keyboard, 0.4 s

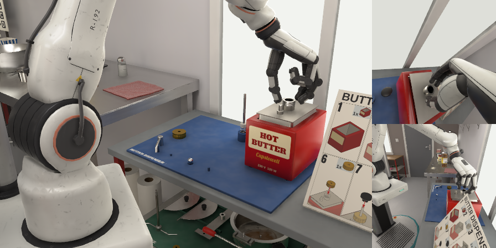R 279 336 978, -1 100 -2, 100 2 8, 41, tips 21 35 177, 34 97 178, 9 98 178, -14 57 91, -30 55 83. Base. Camera 552, -1 39 92, 100 3 0

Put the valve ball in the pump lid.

> a4 r27 s18 x1 thumb 0 2 0 ring 0 0 2
